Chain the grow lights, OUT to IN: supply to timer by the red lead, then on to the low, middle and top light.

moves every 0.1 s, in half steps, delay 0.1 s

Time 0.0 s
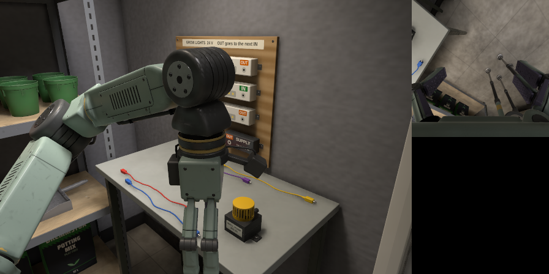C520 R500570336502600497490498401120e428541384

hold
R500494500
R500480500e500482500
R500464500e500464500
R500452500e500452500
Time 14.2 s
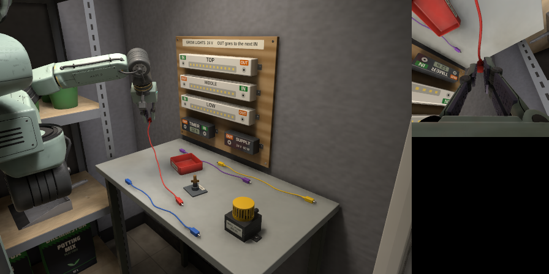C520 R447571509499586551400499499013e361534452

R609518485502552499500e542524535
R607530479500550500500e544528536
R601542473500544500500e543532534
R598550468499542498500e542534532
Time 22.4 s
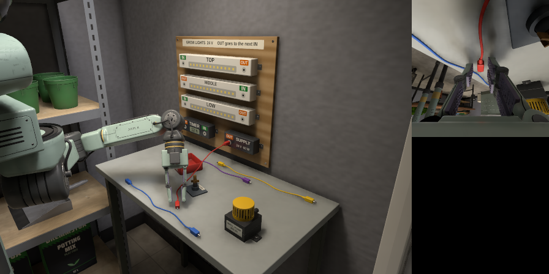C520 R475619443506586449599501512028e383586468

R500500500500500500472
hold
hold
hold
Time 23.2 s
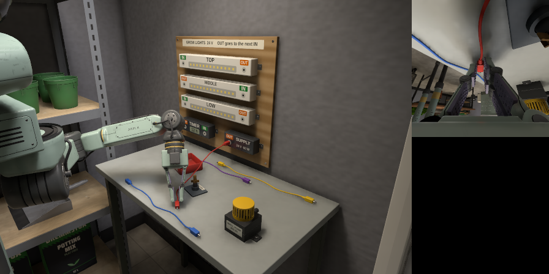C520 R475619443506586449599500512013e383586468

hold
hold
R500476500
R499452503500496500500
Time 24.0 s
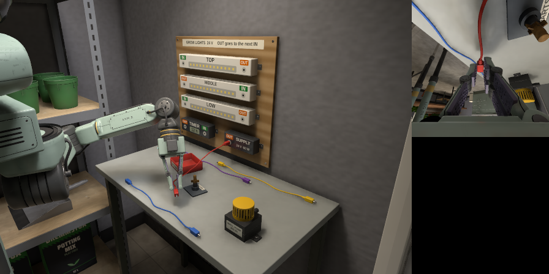C520 R473608446513586451597500526013e380581468

R486486542500442500500e438498473
R486488549500438500500e433494469
R487490558500438500500e441490471
R489488569500438500500e447486472
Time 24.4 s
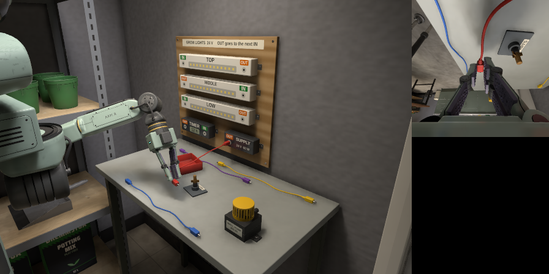C520 R470605455532586461577500564013e367579463

R494488580500438500500e460484478
R497486588502438499500e467480481
R500486593502438499500e481478489
R500484597502438499500e488476493
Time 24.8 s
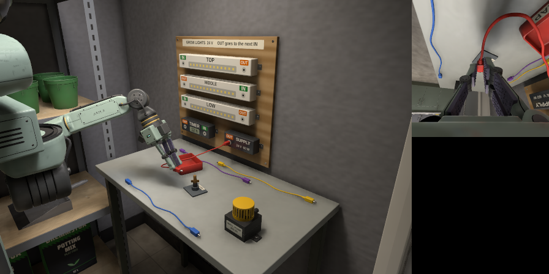C520 R469602472547586479541500591013e359575459

R503484598501438502500e497468502
R507486600501438502500e505462504
R513486598502436499500e512458507
R514488593502436499500
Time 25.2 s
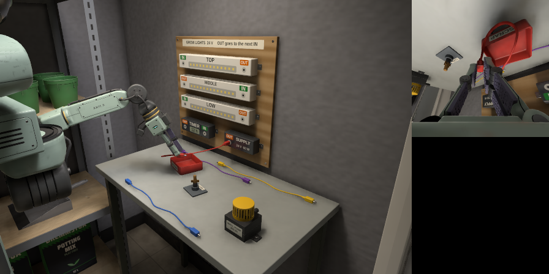C520 R470599493550586502496500600013e358569458

R516488587502438499500
R519488585503438501500
R523490580503444501500
R528492577502448499500e553462523
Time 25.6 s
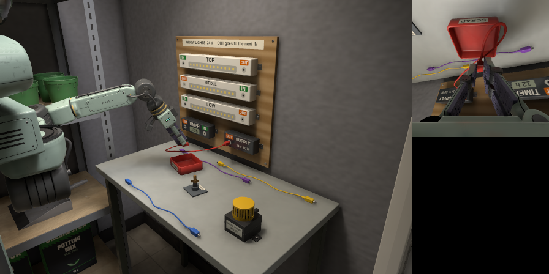C520 R474596512545586524453500588013e363561461

R537496573500458500500e565468527
R546496568501472502500e573480529
R546500554503486501500e566492525
R539502539
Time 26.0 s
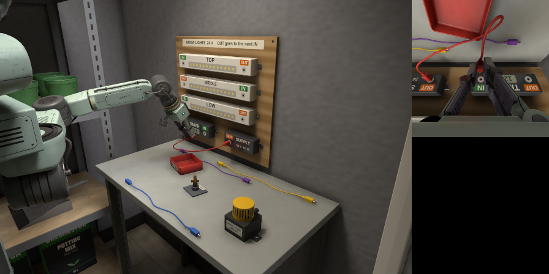C520 R482595527537586535432500573013e376555467

R524500518
R509500504
R502500499500500500500
hold
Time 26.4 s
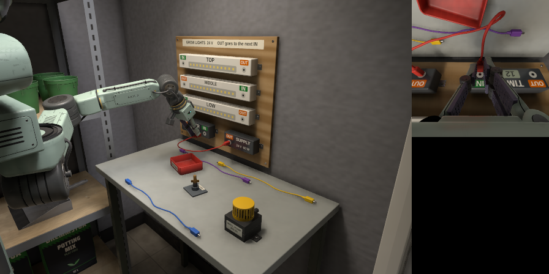C520 R486595530537586536431499572013e383555469

hold
R506502506
R511502510
R512502511
R511500510
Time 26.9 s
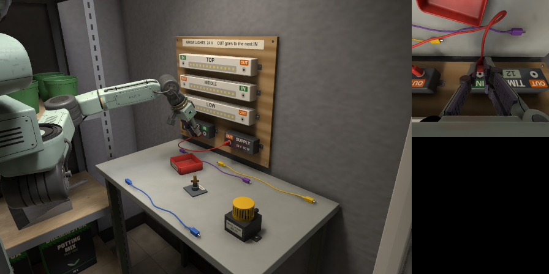C520 R487595531537586536431500572013e384556469

R510500508
R508502509
R508502509
R510504508500500500500
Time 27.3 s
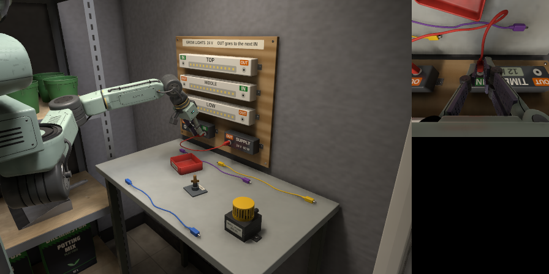C520 R489596533537586535431500572013e387556470

R512506511
R514508515
R515508516
R518510517
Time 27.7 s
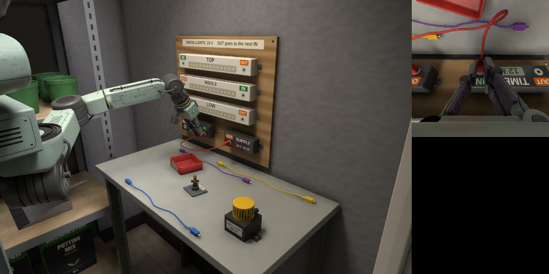C520 R489596534536587534431500572013e389556471

hold
R511508510
R505504504
R500500500e488492496
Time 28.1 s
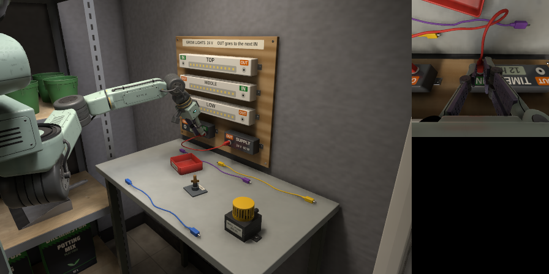C520 R490596535535587534431500572013e391556471

R499498498e491490496
R499498498e497496499
Re497500499
hold
R499498498500500500510
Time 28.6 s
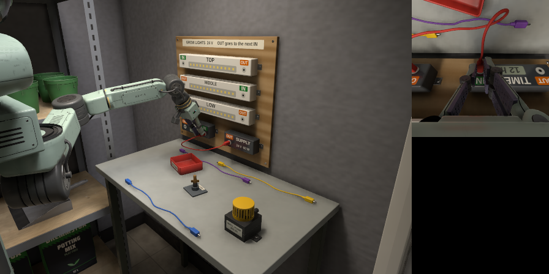C520 R490596535536586535431500572013e389555470

R500500500500500500508
R500502500
R497512499502502499500
R495518496502502496500
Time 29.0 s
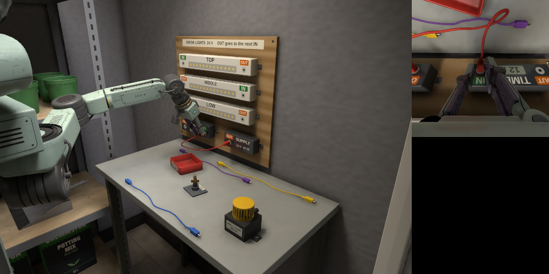C520 R490596535536586535431500572021e389555470

R495514496
hold
hold
R500500500500500500479
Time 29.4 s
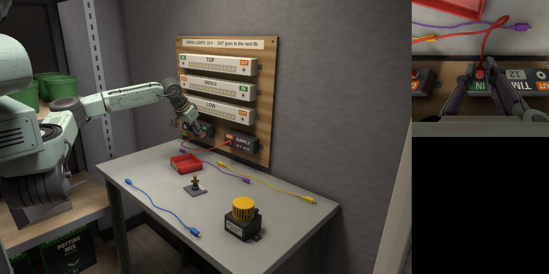C520 R489598534538585536432500573021e387557470

hold
hold
hold
hold
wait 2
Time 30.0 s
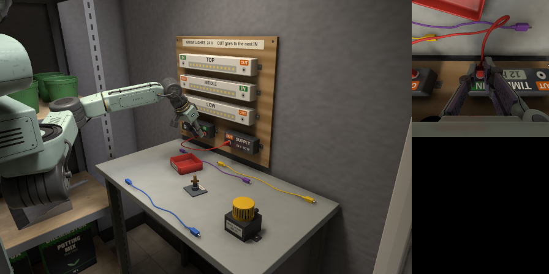C520 R489598534538585536432500573014e387557470

hold
hold
hold
hold
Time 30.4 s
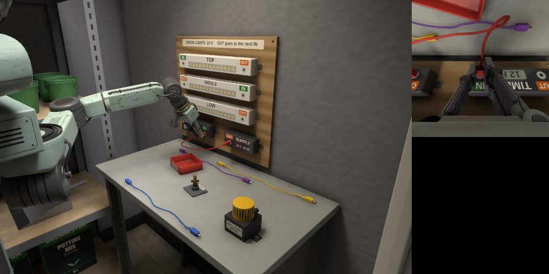C520 R489598534538585536432500573013e387557470

hold
R500498500497500502500
R500496500494500506500
R501498502
R505500504
